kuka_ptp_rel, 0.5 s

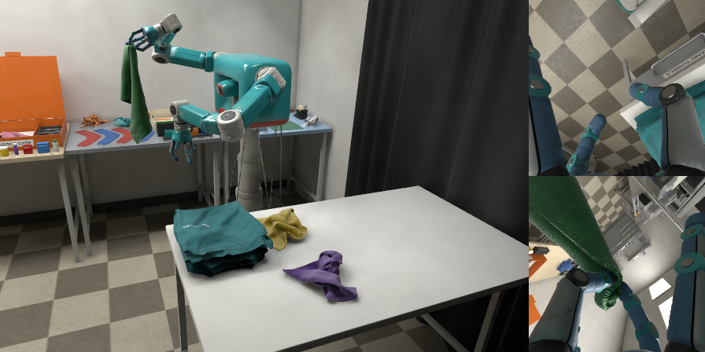R joints 87 47 -37 117 44 -105 65, 518 -150 1469, 91 3 -42, 42 2 91, 1, tips 0 -9 121, 85 0 117, 0 5 118, -75 0 122. L joints 53 42 -59 110 67 -95 74, 398 164 1027, 0 -1 -100, -100 -3 0, 40, tips 0 27 123, 95 0 110, 0 -26 123, -94 0 111. Torso joints 626. Base. Camera 825 1731 1615, -43 -82 -39, -89 46 3

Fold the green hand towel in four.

R: PTP_REL {A1 -0.08, A2 -0.01, A3 -0.06, A4 -0.22, A5 -0.07, A6 0.21, A7 -0.12}
R: GRIP(0.1)
L: PTP_REL {A1 0.05, A2 -0.08, A3 -0.01, A4 -0.29, A5 0.04, A6 0.04, A7 -0.18}
SET_base({forward -135.1, left 0.0, turn_left 0.00})
